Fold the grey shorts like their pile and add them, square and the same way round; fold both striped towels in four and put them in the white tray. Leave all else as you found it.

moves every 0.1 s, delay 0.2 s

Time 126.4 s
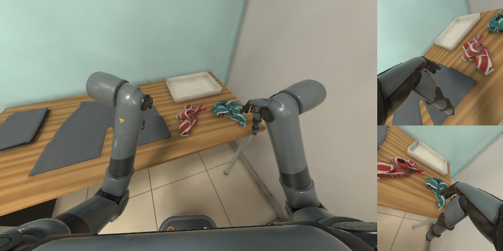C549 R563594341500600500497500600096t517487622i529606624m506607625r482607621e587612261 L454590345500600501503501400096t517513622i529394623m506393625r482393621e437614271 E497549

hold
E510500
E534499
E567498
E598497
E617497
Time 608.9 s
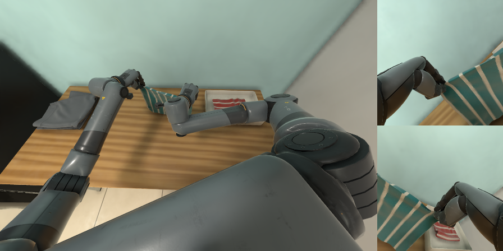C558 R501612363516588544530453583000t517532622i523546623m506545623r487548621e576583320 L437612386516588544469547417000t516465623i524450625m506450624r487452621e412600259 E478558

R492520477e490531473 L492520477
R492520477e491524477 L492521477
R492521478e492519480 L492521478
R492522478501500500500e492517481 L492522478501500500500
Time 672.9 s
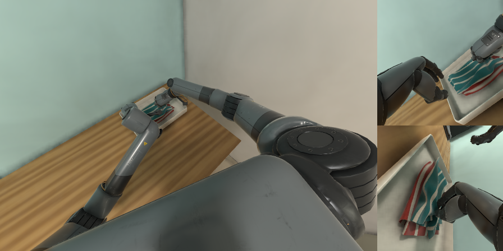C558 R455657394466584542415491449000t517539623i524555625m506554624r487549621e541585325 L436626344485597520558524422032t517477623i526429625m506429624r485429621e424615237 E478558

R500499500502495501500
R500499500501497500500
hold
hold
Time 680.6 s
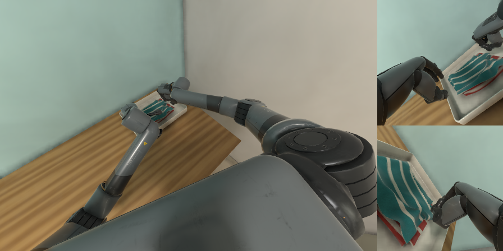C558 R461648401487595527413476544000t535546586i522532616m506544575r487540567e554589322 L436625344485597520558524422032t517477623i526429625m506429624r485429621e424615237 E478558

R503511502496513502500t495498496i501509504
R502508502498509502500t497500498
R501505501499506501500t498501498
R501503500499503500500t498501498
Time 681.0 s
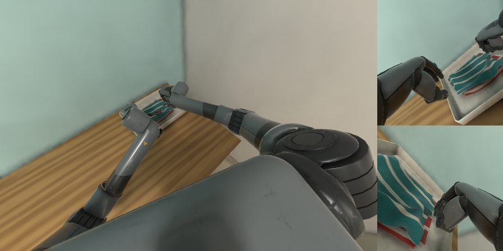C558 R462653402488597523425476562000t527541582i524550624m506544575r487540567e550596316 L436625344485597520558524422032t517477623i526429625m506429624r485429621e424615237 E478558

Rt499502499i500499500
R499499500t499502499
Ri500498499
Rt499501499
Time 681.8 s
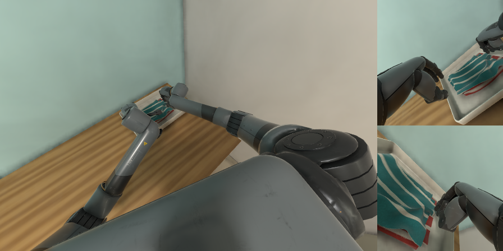C558 R462655402488597522428476565000t524543581i524548624m506544575r487540567e548598315 L436625344485597520558524422032t517477623i526429625m506429624r485429621e424615237 E478558

R504508498
R504509498
R502509498
R501509499
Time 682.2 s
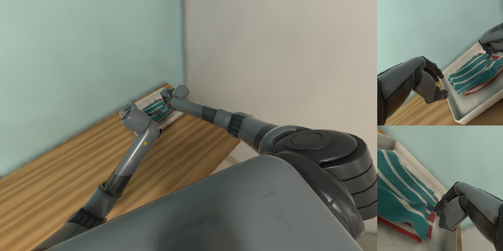C558 R464658402488597522428476565000t523544581i523547624m506544575r487540567e549599314 L436625344485597520558524422032t517477623i526429625m506429624r485429621e424615237 E478558

R500507501
R498505502
R497504502
R495503504
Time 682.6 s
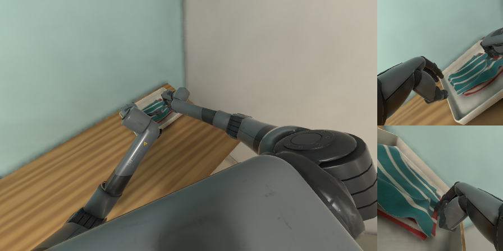C558 R464661402488597522428476565000t523544581i523547624m506544575r487540567e548599313 L436625344485597520558524422032t517477623i526429625m506429624r485429621e424615237 E478558

R494501506
R493500508
R493500508
R493500507
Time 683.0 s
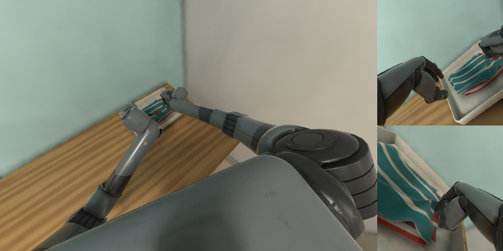C558 R462662404488597522428477565000t523544581i523547624m506544575r487540567e544598314 L436625344485597520558524422032t517477623i526429625m506429624r485429621e424615237 E478558

R493500506
R493500506
R494500506
R493500504
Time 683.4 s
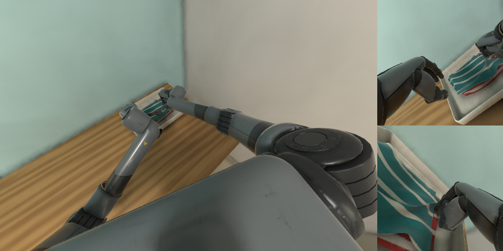C558 R459663407488597522428476565000t523544581i523547624m506544575r487540567e538596316 L436625344485597520558524422032t517477623i526429625m506429624r485429621e424615237 E478558

R494499504
R496499503
R497499502
hold
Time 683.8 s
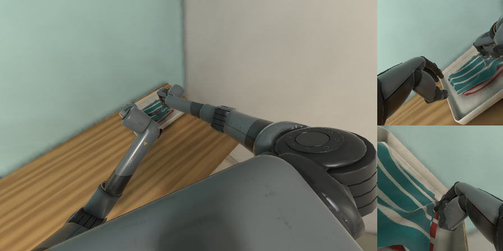C558 R456662409488597522428476565000t523544581i523547624m506544575r487540567e532593317 L436625344485597520558524422032t517477623i526429625m506429624r485429621e424615237 E478558

hold
R500500500
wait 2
R499500500
R499499501
R498497501
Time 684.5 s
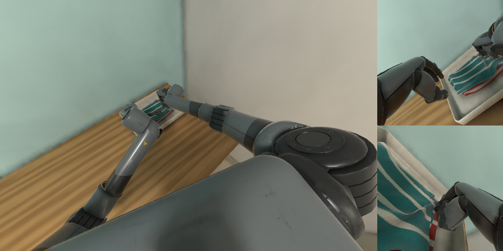C558 R456663409488597522428476565000t523544581i523547624m506544575r487540567e531592317 L436625344485597520558524422032t517477623i526429625m506429624r485429621e424615237 E478558

R498494501
R499490501
R501486501
R504481500
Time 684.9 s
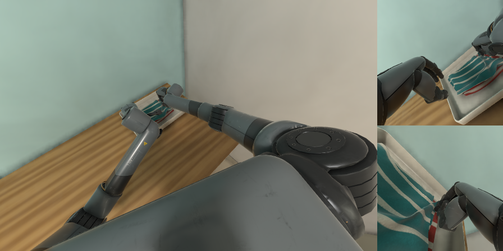C558 R455661410488597522428476565000t523544581i523547624m506544575r487540567e531592318 L436625344485597520558524422032t517477623i526429625m506429624r485429621e424615237 E478558

R505476499
R507474497500499501500
R507475494499498501500e526496506
R510477491498497501500
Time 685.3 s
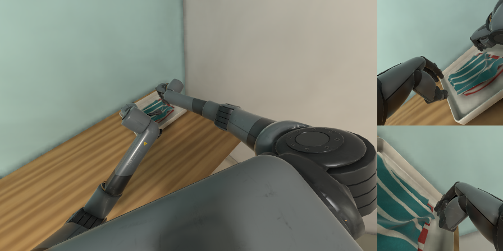C558 R456651410488597522428476565000t523544581i523547624m506544575r487540567e540592319 L436625344485597520558524422032t517477623i526429625m506429624r485429621e424615237 E478558

R512477488498496501500
R516477484498496501500
R519478481497496502500
R522478479497496502500
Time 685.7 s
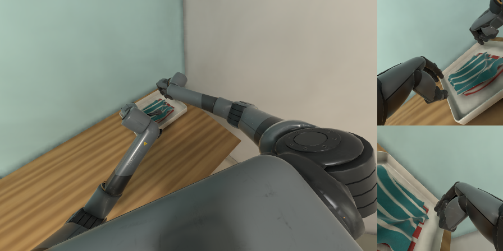C558 R461641405485597520425476562000t523544581i523547624m506544575r487540567e554591320 L436626344485597520558524422032t517477623i526429625m506429624r485429621e424615237 E478558

R524478476498495501500
R524479475498496501500
R522482477497497501500
R517487483498497501500
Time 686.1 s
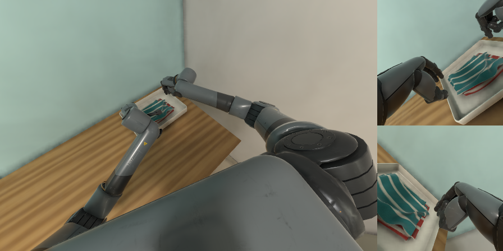C558 R469632396482597517422476558000t523544581i523547624m506544575r487540567e567589318 L436626344485597520558524422032t517477623i526429625m506429624r485429621e424615237 E478558

R511493489498498501500
R505497495
hold
R500500500
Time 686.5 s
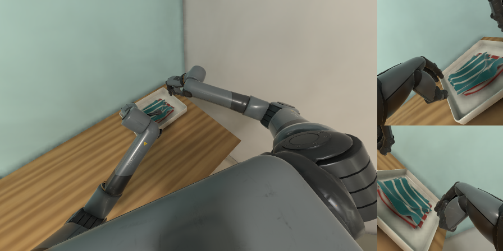C558 R477626388480597514421476556000t523544581i523547624m506544575r487540567e578587315 L436626344485597520558524422032t517477623i526429625m506429624r485429621e423615237 E478558

hold
hold
Rt500500507i501509502m500500504r500500501
Rt498491528i503528505m500502520r500499513
Rt495467541i504543503m500522541r500509537
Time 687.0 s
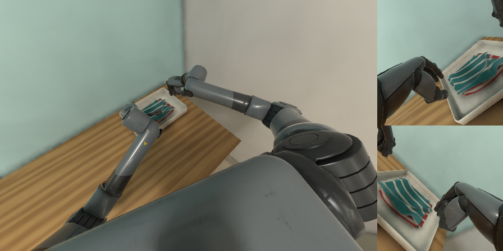C558 R477626388480597513421476556000t523544581i523547624m506544575r487540567e578587315 L436626344485597520558524422032t517477623i526429625m506429624r485429621e424615237 E478558

Rt494449534i505548498m500555544r497544552
Rt496453517i503535495m500554530r495561542
Rt498470502m500539510r496553519
Rt499487498m500520500r498528502
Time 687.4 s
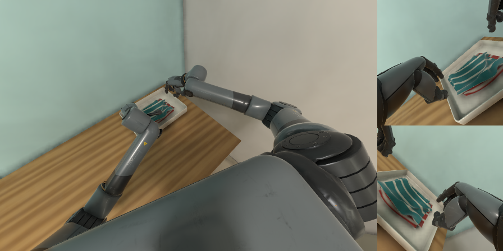C558 R477626388480597513420476556040t519518621i527587628m506562615r487548603e578587315 L436626344485597520558524422032t517477623i526429625m506429624r485429621e424615237 E478558

Rr499514497
hold
hold
hold
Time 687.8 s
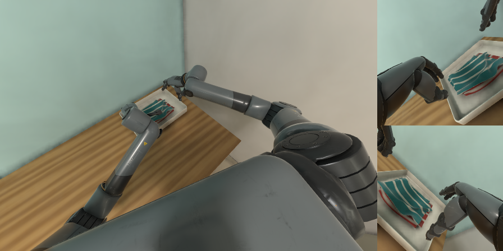C558 R477626388480597513420476556096t517488622i529606623m506606625r482604622e578587315 L436626344485597520558524422032t517477623i526429625m506429624r485429621e424615237 E478558

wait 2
R500502500 L500499500
R500506500e501505500 Le497504504
R500510499e501510500 Le497509506
R500513500e501514500 Le499513506
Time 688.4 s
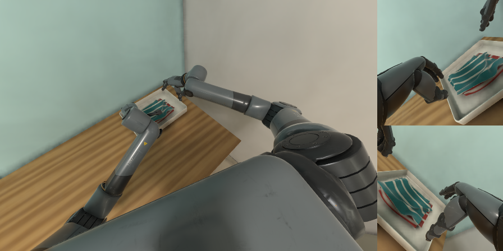C558 R477626388480597513421476556096t517488622i529606623m506607625r482607621e578587315 L436625344485597520558524422032t517477623i526429625m506429624r485429621e423616238 E478558

R500515501e500516500 Le501515507
R500518500e500518500 L500499500e501516508
R500518500e501519500 Le500516509
R500518500e501519500 Le500516510
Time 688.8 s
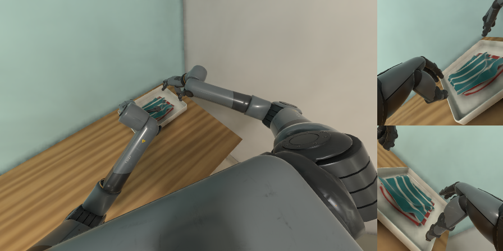C558 R477626388480597513421476556096t517488622i529606623m506607625r482607621e578587315 L436618344485597520558524422032t517477623i526429625m506429624r485429621e423615240 E478558

R500517500e501518500 Le501516510
R500517500e500517500 Le501514509
R500515500e500515500 Le501512508
R500511499e500511500 L500500500e501509506
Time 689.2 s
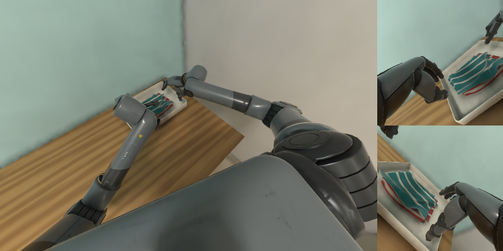C558 R477626388480597513421476556096t517488622i529606623m506607625r482607621e579586315 L436611344485597520558524422032t517477623i526429625m506429624r485429621e423613243 E478558

R500507499e500508500 L500501500e500506504
R500504500
R500501500 L500500500
hold
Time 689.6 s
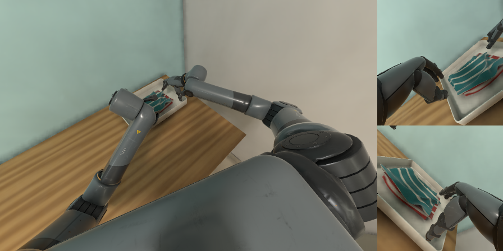C558 R477626388480597513421476556096t517488622i529606623m506607625r482607621e579586315 L436606344485597520558524422032t517477623i526429625m506429624r485429621e423612246 E478558

hold
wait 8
R499500501501499500500t500511501i500495501m500494500r501494500
R497500502501498499500t500516501i499490501m500489500r501488500
R494500505501497498500t500516501i499489501m500488500r501488500
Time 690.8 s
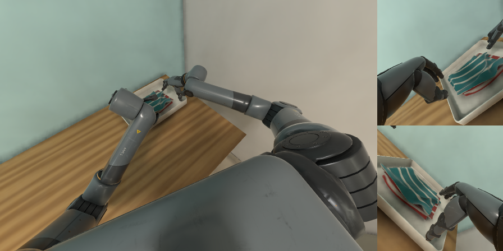C558 R477626388480597513420476556096t517488622i529606624m506607625r482607621e578586315 L436606344485597520558524422032t517477623i526429625m506429624r485429621e423612246 E478558

R492500507501496498500t500513500i499488500m500488500r501488500
R491500508501495498500t500513500i499488500m500488500r501488500
R490500509501494498500t500514500i499488500m500488500r501488500
R490500510502494497500t500514500i499488500m500488500r501488500
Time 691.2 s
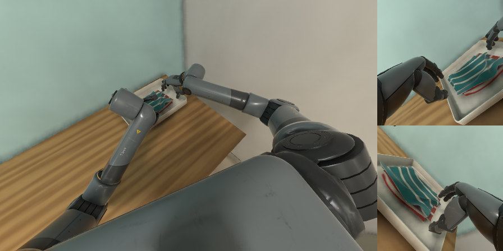C558 R475626391482597514417477551069t517506623i528592625m506593624r483592621e575584319 L436606344485597520558524422032t517477623i526429625m506429624r485429621e423612246 E478558

R490500510502494497500t500511500i499488500m500488500r501488500
R489500510502494497500t500502500i499488500m500488500r501488500
R489500510502494497500t500501500i500495500m500495500r500495500
R491501510502494497500t500501500i500495500m500495500r500495500
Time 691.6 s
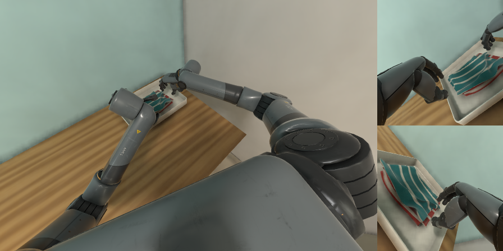C558 R470626395485598515412480542039t517522623i526577625m506578625r485577621e568581324 L436606344485597520558525422032t517477623i526429625m506429624r485429621e423612246 E478558

R491500510502494497500m500497500
R491500510502493497500m500499500
R490501509502493497500t501514497i499491498m500495499
R491502509502494498500t500503500i500498500m500499500
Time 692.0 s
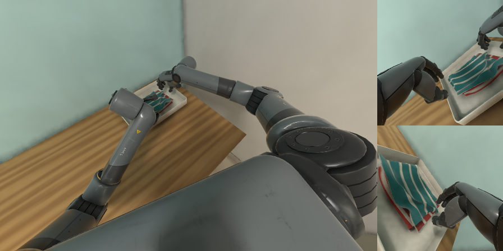C558 R466626400488598516407483533032t517522624i526570625m506571625r485571621e560578327 L436606344485597520558525422032t517477623i526429625m506429624r485429621e423612246 E478558

R491504509502494498500t500499500i500501500
R492507509503494498500
R492509509503494498500
R492510509503494498500i500501500
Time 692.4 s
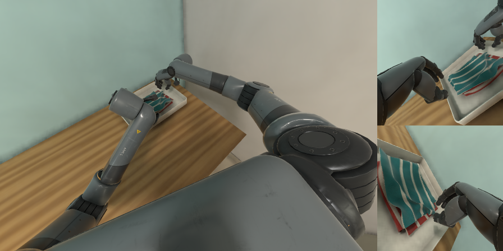C558 R462628404490598518404486523026t517526623i525568625m506570624r485570621e552576329 L436606344485597520558525422032t517477623i526429625m506429624r485429621e423612246 E478558

R493511508503494498500
R494511508502495498500
R495510507502496498500
R497507504502497499500
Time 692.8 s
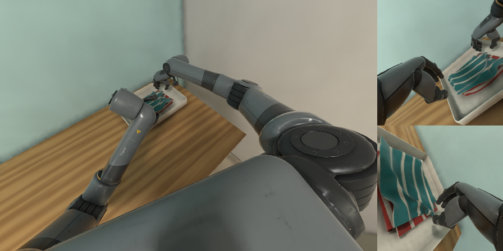C558 R459632407491597521402488514029t517524623i526570625m506570624r485570621e545576330 L436606344485597520558524422032t517477623i526429625m506429624r485429621e423612246 E478558

R498504502501498499500
hold
hold
hold
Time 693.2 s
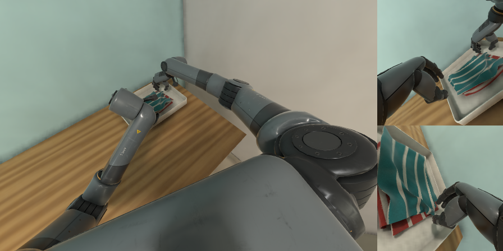C558 R458636409492597522401490509030t517524623i526570625m506570624r485570621e538575330 L436606344485597520558524422032t517477623i526429625m506429624r485429621e423612246 E478558

R500503500
R500506500
R500508500
R500510500
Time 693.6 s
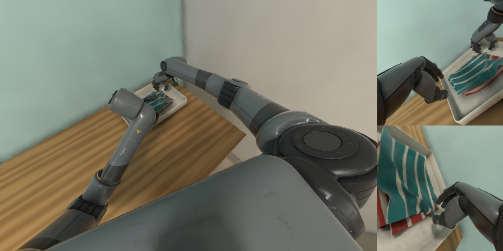C558 R457636410492597522401490509030t517524623i526570625m506570624r485570621e537575330 L436606344485597520558524422032t517477623i526429625m506429624r485429621e423612246 E478558

R499510500
R499510500
R500508500
R500506500
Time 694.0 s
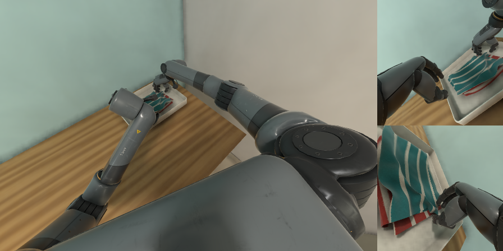C558 R457640410492597522401490509030t517524623i526570625m506570624r485570621e535576329 L436606344485597520558524422032t517477623i526429625m506429624r485429621e423612246 E478558

hold
R500501500
hold
Ri500501500
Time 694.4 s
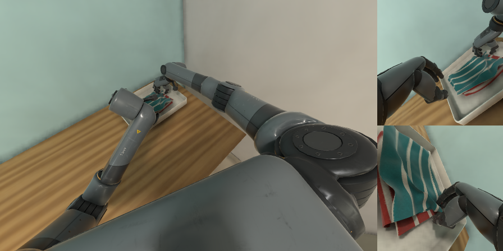C558 R457643410492597522401490509029t517524623i526569624m506570624r485570621e533576328 L436606344485597520558524422032t517477623i526429625m506429624r485429621e423612246 E478558

Rt500502500i500498500m500497500r500497500
Rt500504500i500496500m500495500r500495500
hold
Rt500503500i500495500m500495500r500495500
Rt500503500i500495500m500495500r500495500
Ri500495500m500495500r500495500
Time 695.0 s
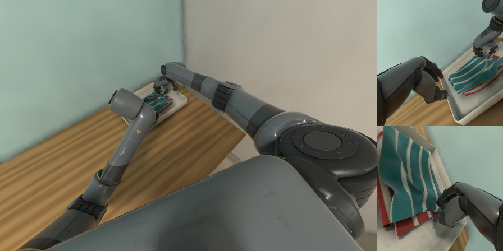C558 R457643410492597522401490509022t517527623i525566625m506565625r486565621e533576328 L436606344485597520558524422032t517477623i526429625m506429624r485429621e423612246 E478558

Rt500503500i499495500m500495500r500495500
Rt500503500i499494500m500495500r500495500
Rt500503500i499494500m500495500r500495500
Rt500504501i499494500m500495500r500495500
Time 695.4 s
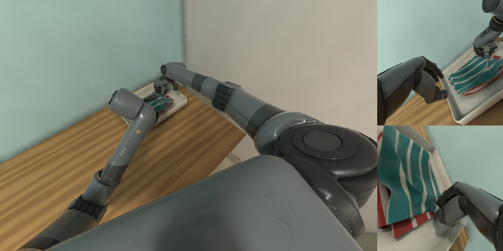C558 R457643410492597522401490509013t517530623i525561625m506559625r486559621e533576328 L436606344485597520558524422032t517477623i526429625m506429624r485429621e423612246 E478558

Rt500504500i499493499m500495500r500495500
Rt500504500i499493499m500495500r500495500
Rt500506500i499493499m500495500r500495500
Ri499494500m500494500r500495500
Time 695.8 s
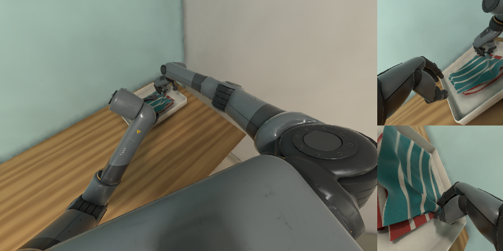C558 R457643410492597522401490509004t517534624i524556625m506553625r487554621e533576328 L436606344485597520558524422032t517477623i526429625m506429624r485429621e423612246 E478558

Rt500505500i499494499r500496500
Rt500507499
Rt500510497i499494498m500496498
Rt503526490i499485494m500492495
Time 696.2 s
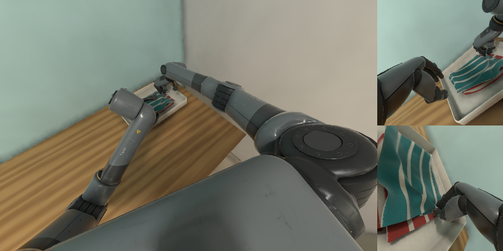C558 R457643410492597522401490509000t517536625i524551625m506549626r487548621e533576328 L436606344485597520558525422032t517477623i526429625m506429624r485429621e423612246 E478558

Rt505539480i498477489m500487492
Rt506543476i498474487m500486492
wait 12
R500497501
R499494501500499500500
R498492502501499501500
R498492502502498501500
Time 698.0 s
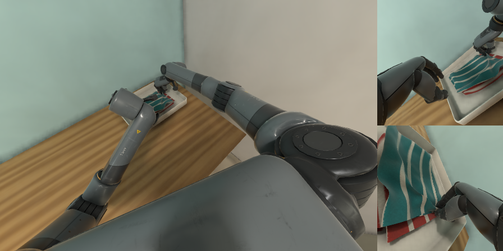C558 R457642410492597522401490509000t516539624i524550625m506548625r487548621e533576328 L436606344485597520558524422032t517477623i526429625m506429624r485429621e423612246 E478558

R498494502503497500500
R498495502504497500500
R498497502504497501500
R499498502503497501500
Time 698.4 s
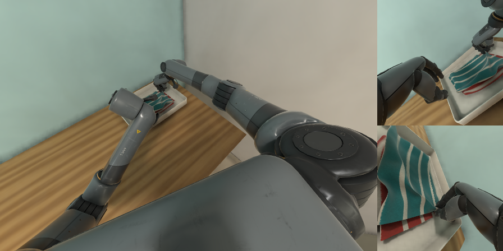C558 R456639411491596525401489505000t516539624i524550625m506548625r487548621e533575329 L436606344485597520558524422032t517477623i526429625m506429624r485429621e423612246 E478558

R500499502502498501500
R499499502502498500500
hold
hold
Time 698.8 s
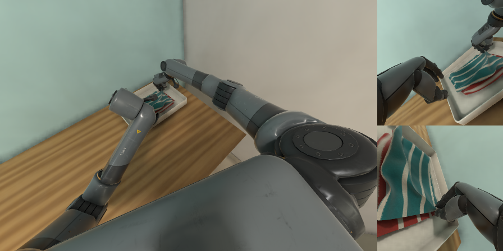C558 R456639412489595529401488501000t516539624i524550625m506548625r487548621e533575329 L436606344485597520558524422032t517477623i526429625m506429624r485429621e423612246 E478558

hold
hold
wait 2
R500500501501499501500
R499500502502498501500
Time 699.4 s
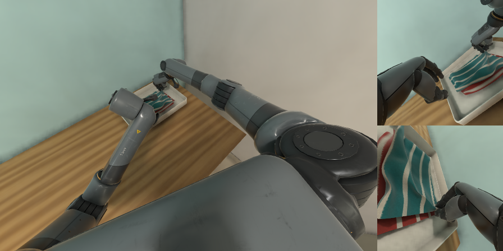C558 R456639412489595529401488500000t516539624i524550625m506548625r487548621e532575329 L436606344485597520558524422032t517477623i526429625m506429624r485429621e423612246 E478558

R497500502503498501500
R496500502505497501500
R496502502505496502500
R496502502505495502500
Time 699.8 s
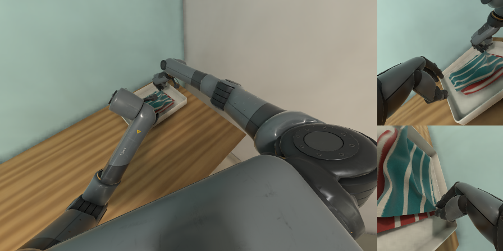C558 R455639413487594533401487497000t516539624i524550625m506548625r487548621e531575328 L436606344485597520558524422032t517477623i526429625m506429624r485429621e423612246 E478558

R496501502505495502500
R497502502505496502500
R497503501505496502500
R498504500505496501500
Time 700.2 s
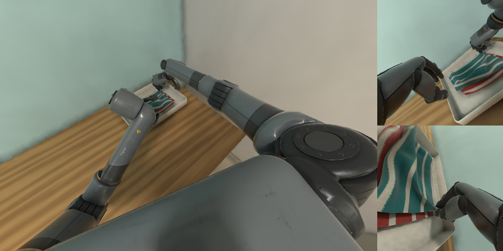C558 R453639414482591538402485489000t516539624i524550625m506548625r487548621e529575328 L436606344485597520558524422032t517477623i526429625m506429624r485429621e423612246 E478558

R498504500504496502500
R498505500504496502500
R498505500504497501500
R499503499503498501500
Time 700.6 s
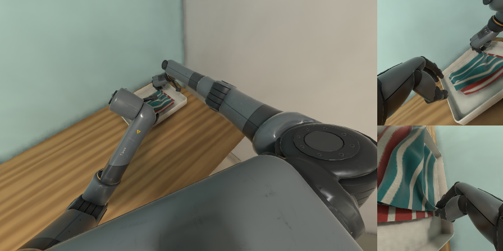C558 R452641415477587543403483482000t516539624i524550625m506548625r487548621e527575327 L436606344485597520558524422032t517477623i526429625m506429624r485429621e423612246 E478558

R499501499
hold
R500500500
hold
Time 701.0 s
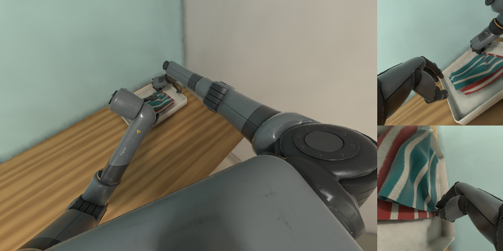C558 R451642414474585546404483478000t516539624i524550625m506548625r487548621e525575327 L436606344485597520558524422032t517477623i526429625m506429624r485429621e423612246 E478558

hold
R502500500
R504500501
R505500501
R504500501
